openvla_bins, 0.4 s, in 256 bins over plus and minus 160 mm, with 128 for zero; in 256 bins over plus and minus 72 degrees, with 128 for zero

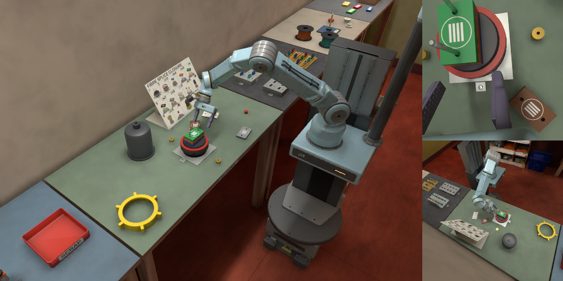R -70 -94 1516, -34 94 9, -85 -35 39, 64. Camera 1040, 0 -75 -66

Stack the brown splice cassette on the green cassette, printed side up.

109 111 185 148 105 98 227
